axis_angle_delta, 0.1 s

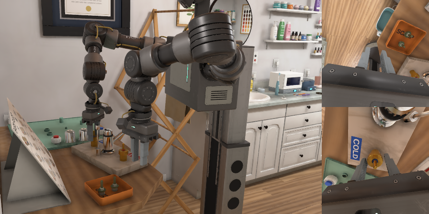R 476 -118 75, 0 0 -100, 62 79 0, 45. L 409 359 161, 0 0 -100, 43 -90 0, 28. Base. Camera 663 1221 550, -34 -91 -24, -94 34 3

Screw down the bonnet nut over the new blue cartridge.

right position: -0.1 0.0 0.0; rotation: 0.00 0.00 1.00 6.0
left gripper: 2.8
